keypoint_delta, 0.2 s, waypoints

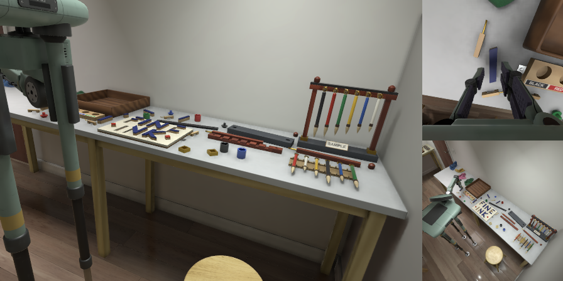R -913 376 1477, 0 100 -1, 99 0 -14, 34. Base. Camera 1243, 3 36 93, 100 -8 0

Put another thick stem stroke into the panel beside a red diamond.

R500502500500499502500499502 B500500500
